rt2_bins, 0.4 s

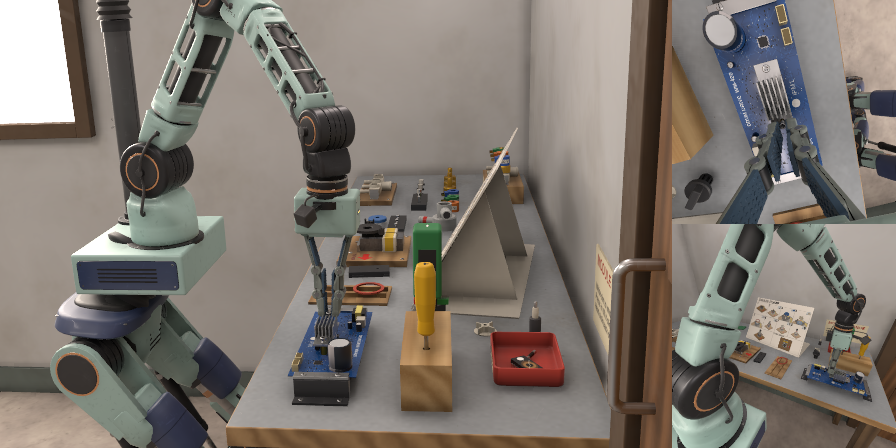R 397 -256 86, -4 0 -100, -100 -1 4, 8. Base. Camera 612 -1420 556, -16 95 -28, 99 15 -5

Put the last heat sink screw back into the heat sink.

0 128 129 122 128 128 128 242 128 128 128
